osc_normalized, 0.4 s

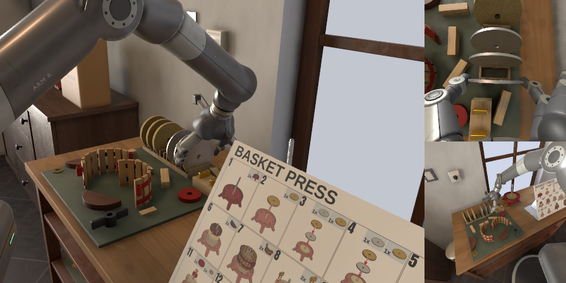R 579 457 871, -19 46 -86, 92 39 0, 106, tips 0 -65 175, 30 126 156, 0 64 179, -30 126 156. Base. Camera 345 -508 1316, 25 89 -38, 97 -26 3

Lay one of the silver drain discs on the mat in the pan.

[0.002, -0.002, 0.032, 0.000, 0.000, 0.000, -0.19, 0.000, 0.029, -0.001, 0.000, 0.000, 0.000, 0.000, 0.000, 0.000, 0.000, 0.000, 0.000, 0.000, 0.000, 0.000]
